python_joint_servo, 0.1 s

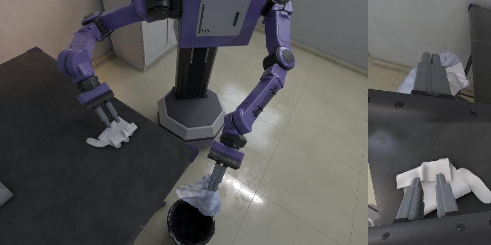R joints 145 121 44 113 72 76 -56, 468 -450 772, 61 39 -69, 54 -84 0, 22. L joints 70 -7 103 45 13 24 42, 733 -171 777, 78 -55 -31, -57 -82 0, 2. Torso joints 552. Camera 884 -335 1342, -55 18 -82, 19 98 9
right.servo_j([2.538, 2.108, 0.765, 1.968, 1.264, 1.330, -0.985])
right.gripper.move(0.022)
left.servo_j([1.217, -0.120, 1.799, 0.787, 0.236, 0.422, 0.736])
left.gripper.move(0.002)
torso.move(0.552)

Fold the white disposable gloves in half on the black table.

right.servo_j([2.527, 2.155, 0.721, 2.111, 1.059, 1.210, -0.635])
left.servo_j([1.217, -0.120, 1.799, 0.787, 0.235, 0.422, 0.736])
left.gripper.move(0.003)
